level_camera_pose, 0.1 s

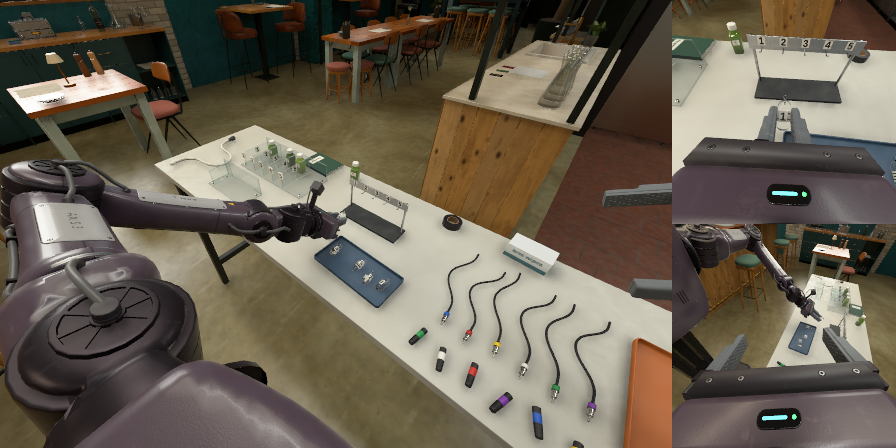R 313 211 202, -85 38 37, 33 -16 93, 110. L 8 522 579, 54 52 66, 76 4 -65, 19. Camera 607, 0 68 73, 100 0 0
R578553301415538537533484593110 L502631395554552566576504435019

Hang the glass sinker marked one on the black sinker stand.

L502629400555540573579504439015
